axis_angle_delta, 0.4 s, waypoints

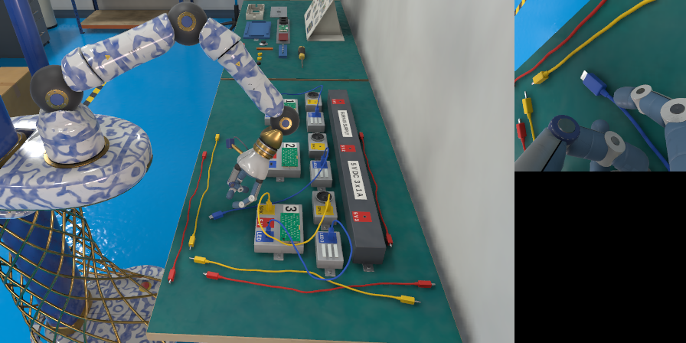R 449 -18 48, -56 -31 -77, 68 37 -64, 33, tips 0 28 102, 20 11 147, -20 11 147. Base. Camera 582 -858 780, -6 79 -61, 100 6 -2

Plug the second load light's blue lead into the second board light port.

position: -2.9 -2.1 -2.6; rotation: -0.18 -0.28 0.94 1.7; gripper: 3.3; thumb: 0.0 0.0 0.0; index: 0.0 0.0 0.0; middle: 0.0 0.0 0.0
base: 0.0 0.0 0.0
